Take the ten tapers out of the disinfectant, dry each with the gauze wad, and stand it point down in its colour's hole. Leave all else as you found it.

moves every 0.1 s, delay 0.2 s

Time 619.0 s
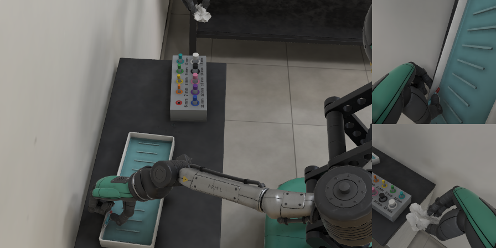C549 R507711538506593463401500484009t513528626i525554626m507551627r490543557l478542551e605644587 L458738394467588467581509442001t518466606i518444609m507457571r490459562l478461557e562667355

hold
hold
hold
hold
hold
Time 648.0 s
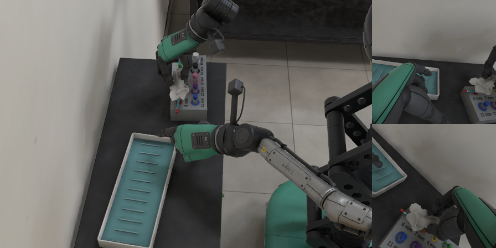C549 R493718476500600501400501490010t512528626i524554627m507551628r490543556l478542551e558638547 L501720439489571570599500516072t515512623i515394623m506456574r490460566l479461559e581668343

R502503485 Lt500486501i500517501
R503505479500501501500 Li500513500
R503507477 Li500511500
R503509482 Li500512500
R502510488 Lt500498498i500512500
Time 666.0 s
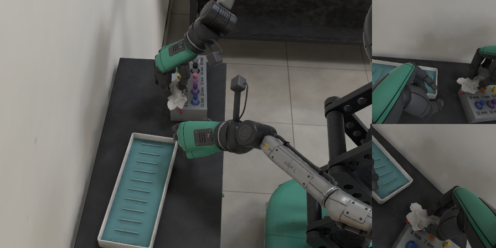C549 R492720471500600500400500491009t513528626i525554626m506551628r490542558l478541553e556638541 L502719440489571570599500515011t515472624i515435625m506456574r490460566l479461559e581668343

R506498514r500500499
R502500505500500500500
R500500500
hold
R500500496
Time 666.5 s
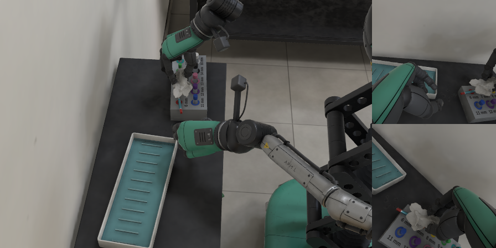C549 R495718478499600500400499490009t513528626i525554627m506551628r490543557l478541552e560636549 L502719440489571570599500515011t515472624i515435625m506456574r490460566l479461559e581668343

R501501485500500499500
R502503476
R503509476e491502480
R502513484e493504484
R502513492e496507492
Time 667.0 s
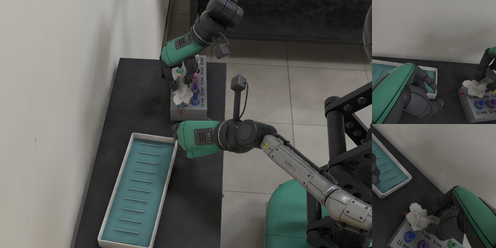C549 R495719471500600500400500490009t513528626i525554627m506551628r490543557l478541552e558637545 L502719440489571570599500515011t515472624i515435625m506456574r490460566l479461559e581668343

R501510497
R500509500
R500506500
R501505500
R501504499
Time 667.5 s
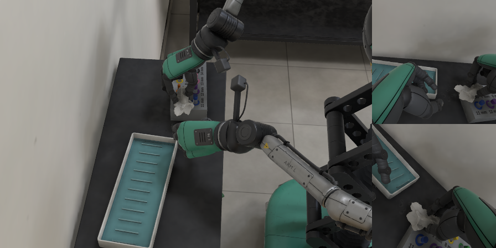C549 R496724468500600500400500490009t513528626i525554627m506551628r490543557l478541552e555640540 L502719440489571570599500515011t515472624i515435625m506456574r490460566l479461559e581668343

R500503500t503517496i497492497m500491495
Rt503519495i497491497m500490495
Rt503521494i497491496m499490494l500500499
Rt504523493i497490496m498489494
Rt504525492i497489495m498488493r500501499
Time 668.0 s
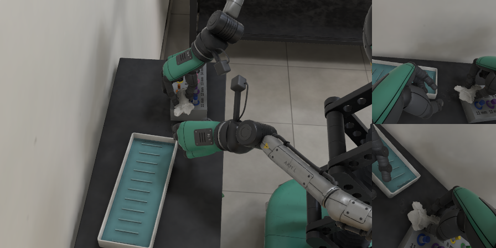C549 R496726468500600500400500490009t513528626i524553626m508550627r490543557l478541552e555640540 L502719440489571570599500515011t515472624i515435625m506456574r490460566l479461559e581668343

R498500500t504522494i498491497m498490495
R496500500t503516496i499494498m498492496
R494500500m498493496
R493501500t504517496m499492496
R494501500t504519495i497492497m498491495
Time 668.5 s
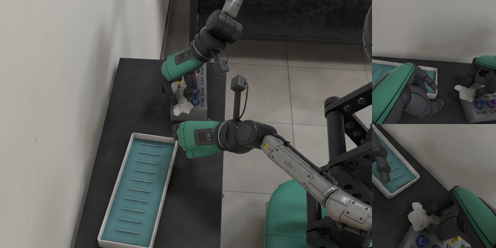C549 R495726468500600500400500490008t512528625i525553626m507550627r490543556l478541551e555641540 L502719440489571570599500515011t515472624i515435625m506456574r490460566l479461559e581668343

R494501500t504521495i497491497m498489495
R494501500t504523494i497490496m499489494
R494500500t504524493i497489496m499488494
R494500501t503525492i497488495m500488493
R495501501
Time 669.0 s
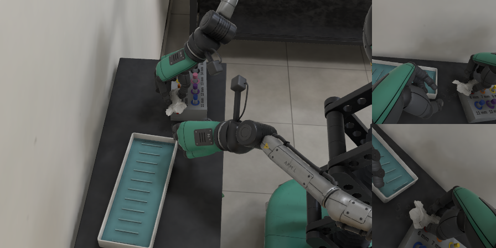C549 R491726468500600500400500490008t513529626i524554626m505550627r490543556l478541551e555641539 L502719440489571570599500515011t515472624i515435625m506456574r490460566l479461559e581668343

Rt503524492
hold
hold
R502501500
R504501500
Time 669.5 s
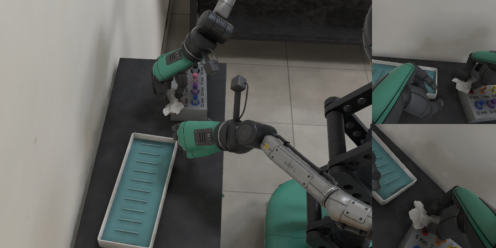C549 R490726468500600500400500490007t513530625i524553626m509551627r490543556l478541551e554642538 L502719440489571570599500515011t515472624i515435625m506456574r490460566l479461559e581668343

R505500500
R506500500
R507501500
R507501501
R507500500
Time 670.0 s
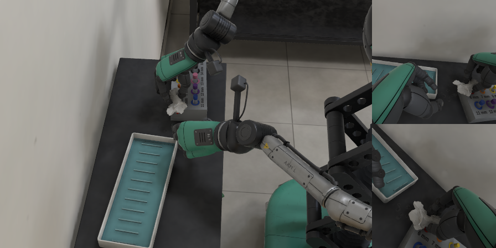C549 R492726468500600500400500490007t512530625i524553626m509551627r490543556l478541551e555641539 L502719440489571570599500515011t515472624i515435625m506456574r490460566l479461559e581668343

R507500500
R507501500
R506500500
R504497500
R502493499
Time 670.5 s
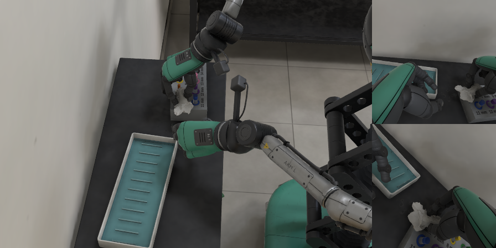C549 R496726468500600500400500490007t512530625i524552626m509551627r490543556l478541551e555641540 L502719440489571570599500515011t515472624i515435625m506456574r490460566l479461559e581668343

R500491500t505519495i498492497m497490495
R499489501t504514497i498494498m497492496
R499486504
R498484508
R497486520
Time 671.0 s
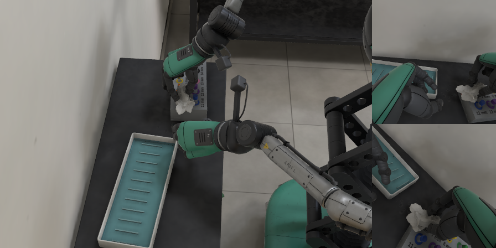C549 R496722468500600500400500490009t512529626i524554626m507551627r490543556l478541551e556639541 L502719440489571570599500515011t515472624i515435625m506456574r490460566l479461559e581668343

R496490528r500499500l501500501
R497494522
hold
R501500501
hold
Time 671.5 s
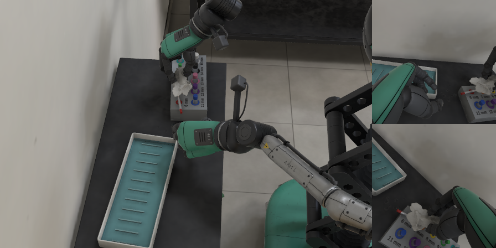C549 R495716478500600500400500490010t512528626i524554626m507551627r490543556l479541551e559635549 L502719440489571570599500515011t515472624i515435625m506456574r490460566l479461559e581668343

R500500501 L500500501
R502499510499500500500 L498501509
R504498521497500500500 L496503519
R507497534494499499500 L494505531e481520518
R509496544492498499500 L493507539e478524524
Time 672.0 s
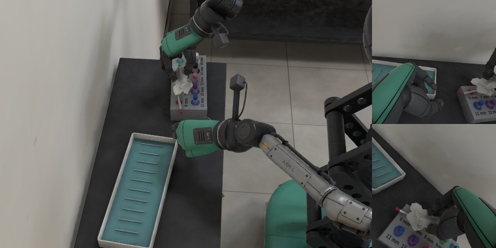C549 R495716480500600499400500490010t512528626i524554626m507551627r490542556l479541551e560635550 L501719442489571570599500515011t515472624i515435625m506456574r490460566l479461559e581669343

R510496551491499499500 L492508537e480523525
R511496552491499499500 L494509530
R511496550491498499500 L496508521
R511496550491498499500 L498506514
R510495550491499499500
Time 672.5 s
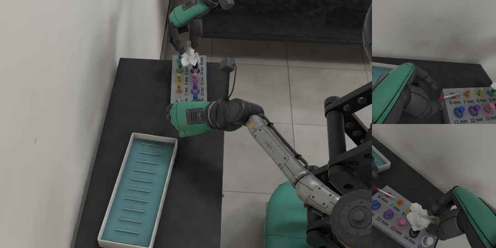C549 R500714503502599484401500488010t512528626i524554626m507551627r490542556l479541551e576636570 L498723459489571570599500515011t515472624i515435625m506456574r490460566l479461559e571680354

R510496551492499498500e541513524
R510496551492498498500e539513520 L500500500
R510497549492498499500
R508496539493499499500
R506498528495499499500
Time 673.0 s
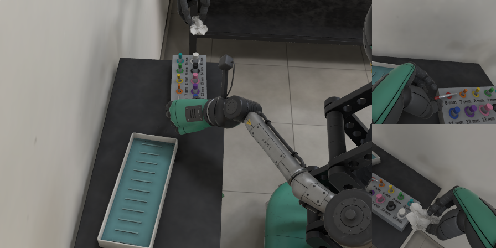C549 R505712528505595469401500485010t512528626i524554626m507551627r490542556l479541551e597641584 L498724462489571570599500515011t515472624i515435625m506456574r490460566l479461559e570683357

R503499514
hold
hold
hold
L500500500500501500500
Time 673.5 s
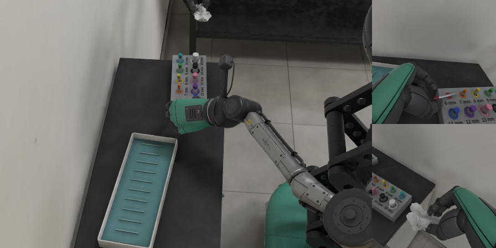C549 R507711538506593463401500484010t512528626i524554626m507551627r490542556l479541551e605644587 L497724462489571570599500515011t515472624i515435625m506456574r490460566l479461559e570683357

L500501500
L500503500501502500500
L500506500
L500508499500502500500
L500507500
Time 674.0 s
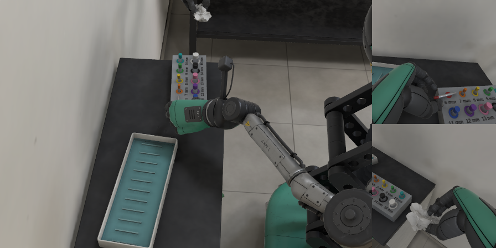C549 R507711538506593463401500484010t512528626i524554626m507551627r490542556l479541551e605644587 L498725462491570571599500513011t515472624i515435625m506456574r490460566l479461559e570683357

L500505500
L500504500
L500503500
L500502500
hold
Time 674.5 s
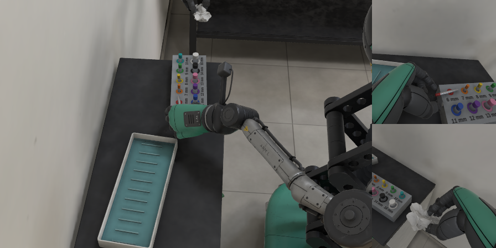C549 R507711538506593463401500484010t512528626i524554626m507551627r490542556l479541551e605644587 L497728462492571570599500512011t515472624i515435625m506456574r490460566l479461559e570684358

hold
hold
Lt500498500i500502500
Lt500496500i500504500
Lt500496500i500504500
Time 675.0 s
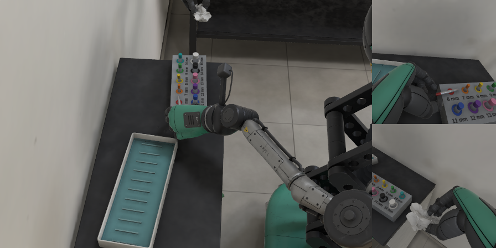C549 R507711538506593463401500484010t512528626i524554626m507551627r490542556l479541551e605644587 L497729462492570570599500512011t515472624i515435625m506456574r490460566l479461559e570684358

Lt500496500i501505500
Lt500496500i501505500
Lt500496500i501505500
Lt500496500i500505500
Lt500496500i500505500
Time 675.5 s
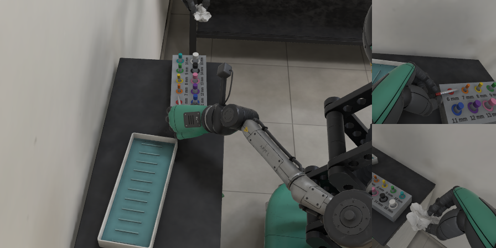C549 R507711538506593463401500484010t512528626i524554626m507551627r490542556l479541551e605644587 L497729462492570570599500512002t515466624i516442625m506456574r490460566l479461559e570684358

Lt499496500i500505500
Lt500498499i501503499
Lt501493497i502508496m500500498r500500499l500500499
Lt502488495i503513494m500500497r500500497l501500497
Lt502485495i502513494m500500497
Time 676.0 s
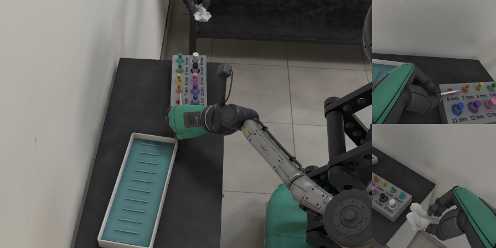C549 R507711538506593463401500484010t512528626i524554626m507551627r490542556l479541551e605644587 L497729462492570570599500512000t515463625i516446626m506456574r490460566l479461559e570684358

Lm500500497r500500497l501499497
Lm500500497r500500497l501500497
Lt501491497i501509496m500500497l500500498
Lt501495499i501506498m500500497r500500497l500500498
Lm500500497l500499498
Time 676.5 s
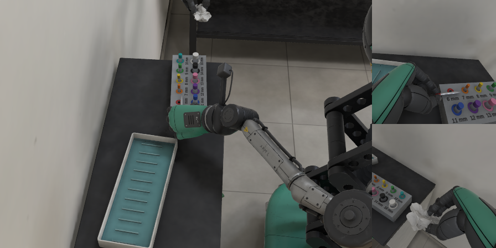C549 R507711538506593463401500484010t512528626i524554626m507551627r490542556l479541551e605644587 L497729462492570570599500512000t515462624i516446625m506456569r490460561l479461555e570684358

Lm500500497r500499498
Lt502494498l500499499
hold
hold
L500498500
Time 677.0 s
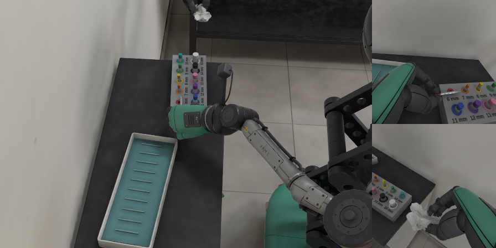C549 R507711538506593463401500484010t512528626i524554626m507551627r490542556l479541551e605644587 L497729462492570570599500512000t515462624i516446626m506456565r490459558l479460553e570684358

L500497500
L500496500
L500496500
hold
hold
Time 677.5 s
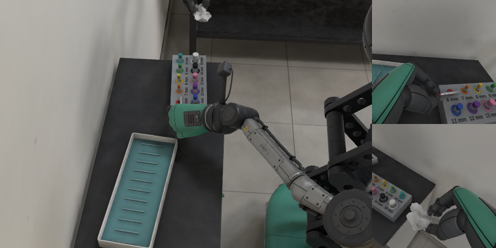C549 R507711538506593463401500484010t512528626i524554626m507551627r490542556l479541551e605644587 L498728462492570570599500512000t515462624i516446626m506456565r490459558l479459552e570684358

hold
L500496500
L500492500
L500486500498501500500
L500482501495504500500
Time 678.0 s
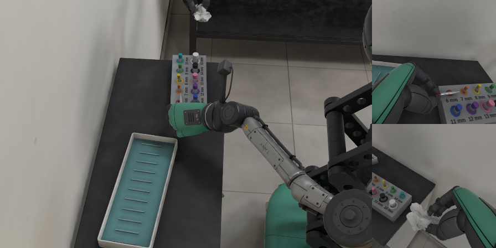C549 R507711538506593463401500484010t512528626i524554626m507551627r490542556l479541551e605644587 L497726462492570570599500512000t515462624i516446626m506456565r490459558l479459552e570684357

L501480503487509500500e482479502
L501481505479514500500t501493498r499499500
L501481507473518502500
L502482508470520504500t501492498i501509497r500499499l500499500
L503483508469520506500t502491497i502510496m500499499l500499499
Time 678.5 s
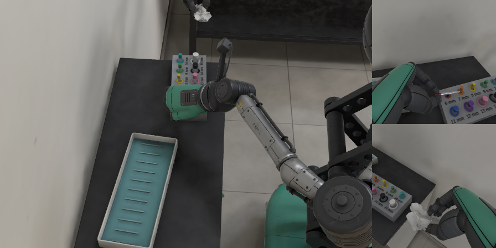C549 R507711538506593464401500484010t512528626i524554626m507551627r490542556l479541551e605644587 L498718462500584554600502497000t515462624i516446626m506456565r490459558l479459552e563676358

L504484508470520508500t502492498i502509497m500499498r500499498
L504486508471520511500t501493498i501507498e478481523
L505488507472520513500t501494498i500506498m500501500
L505490507473520515500m500501501r500500501l500500501
L506493506475520517500
